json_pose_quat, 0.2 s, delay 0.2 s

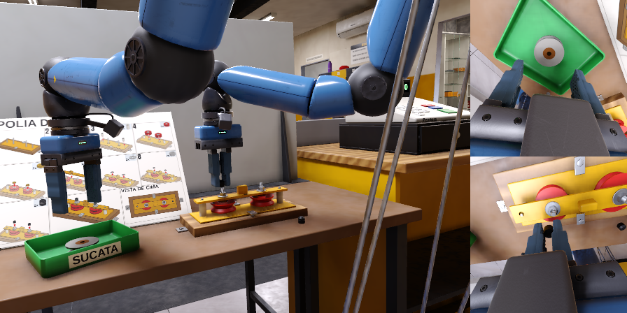R 479 -67 104, 0 0 -100, -40 -92 0, 14. L 579 205 103, 0 0 -100, 37 -93 0, 70. Base. Camera -65 460 245, 68 -72 -12, -73 -68 -5
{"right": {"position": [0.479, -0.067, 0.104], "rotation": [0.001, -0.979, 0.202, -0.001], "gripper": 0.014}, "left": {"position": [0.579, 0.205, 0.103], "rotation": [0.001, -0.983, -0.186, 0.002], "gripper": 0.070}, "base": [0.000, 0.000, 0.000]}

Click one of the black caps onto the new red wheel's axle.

{"right": {"position": [0.492, -0.082, 0.105], "rotation": [0.000, -0.979, 0.203, -0.003], "gripper": 0.000}}
